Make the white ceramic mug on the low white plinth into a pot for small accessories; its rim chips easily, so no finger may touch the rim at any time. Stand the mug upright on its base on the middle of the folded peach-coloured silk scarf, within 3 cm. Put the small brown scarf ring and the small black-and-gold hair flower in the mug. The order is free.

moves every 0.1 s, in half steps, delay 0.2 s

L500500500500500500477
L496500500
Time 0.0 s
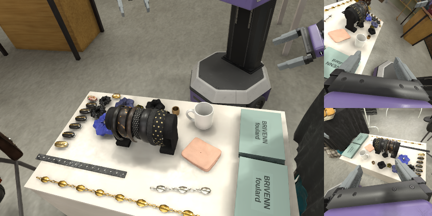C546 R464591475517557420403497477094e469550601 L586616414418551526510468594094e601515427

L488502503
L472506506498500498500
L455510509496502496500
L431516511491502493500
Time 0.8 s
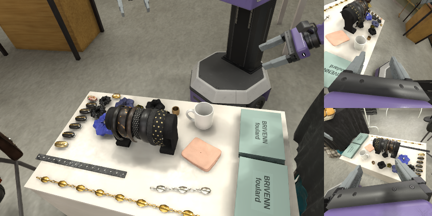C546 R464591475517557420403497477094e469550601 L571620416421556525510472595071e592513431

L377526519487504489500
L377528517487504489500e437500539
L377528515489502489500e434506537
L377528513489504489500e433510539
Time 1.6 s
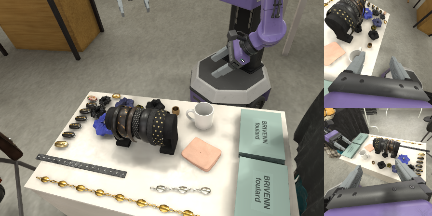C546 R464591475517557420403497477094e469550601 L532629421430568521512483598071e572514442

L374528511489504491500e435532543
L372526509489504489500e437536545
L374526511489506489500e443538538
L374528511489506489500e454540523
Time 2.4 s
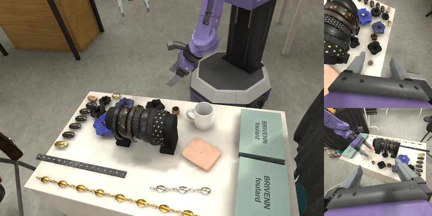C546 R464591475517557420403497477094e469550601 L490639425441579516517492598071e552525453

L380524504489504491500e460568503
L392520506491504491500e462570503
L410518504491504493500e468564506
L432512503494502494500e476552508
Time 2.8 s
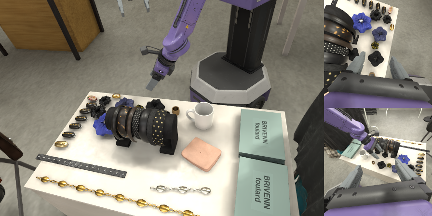C546 R464591475517557420403497477094e469550601 L470644427447584514520497598071e546535453

L452508501e484538505
L472504500496500498500e490524503
hold
L496500498
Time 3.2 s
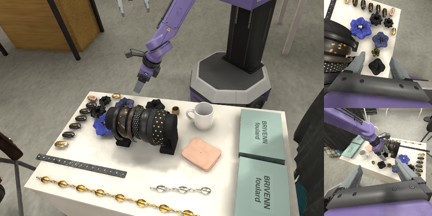C546 R464591475517557420403497477094e469550601 L458646428450586512521499598071e541545454

hold
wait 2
R500504500 L500504498
R500518500e500518500 L500518498e500518498
R500536500e500534500 L500536500e500536498
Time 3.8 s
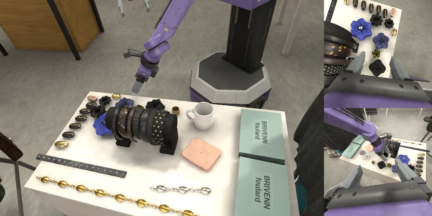C546 R464591475517557420403497477094e469550601 L457646427450586511521500598071e541546454

R500554500e500552500 L500554500e500552498
R500562500e500556500 L500562500e500560498
R500564500e500558500 L500562500e500562498
R500562500e500560500 L502562500e500560498
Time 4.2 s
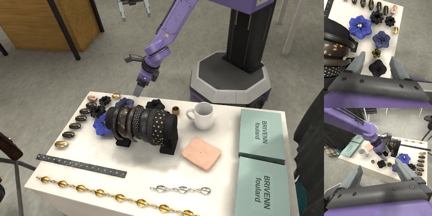C546 R464599475517557420403497477094e469557601 L457654427450586511521500598071e541553454

R500558500e500558500 L500558500e500558500
R500548500e500556500 L500550500e500552502
R500532500e502542502 L500532500e500538504
Le502518502
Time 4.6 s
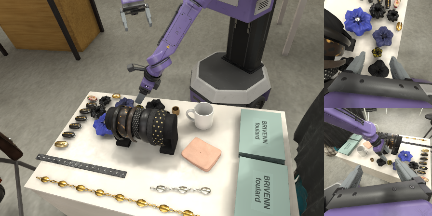C546 R464609475517557420403497477094e469567601 L457664427450586511521500598071e541564453

hold
R502500500
L500502500
hold
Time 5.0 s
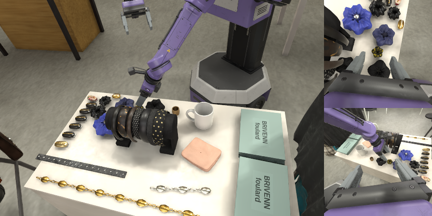C546 R464610475517557420403497477094e469570601 L457666427450586511521500598071e541566454

hold
L498508502
L492516503
L484534505e495534488
L478546506e491550487
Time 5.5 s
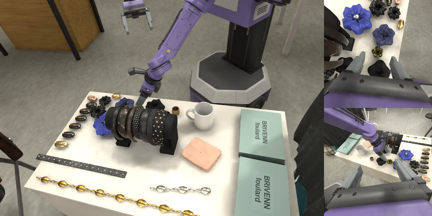C546 R464611475517557420403497477094e469570601 L457666427450586511521500598071e541566454

L474558506500502502500e489566489
L472560506
L474556506
L478548506
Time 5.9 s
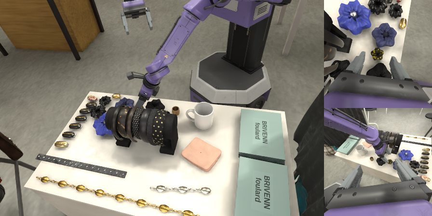C546 R464611475517557420403497477094e469570601 L454675428450586511522500598071e539577452

L484540503
L490532503
L492524503
L496514502
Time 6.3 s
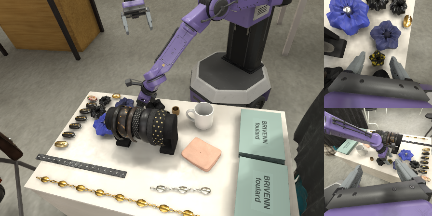C546 R464611475517557420403497477094e469570601 L450682429450586511522500597071e538585452

L498508500
L498502500
hold
hold
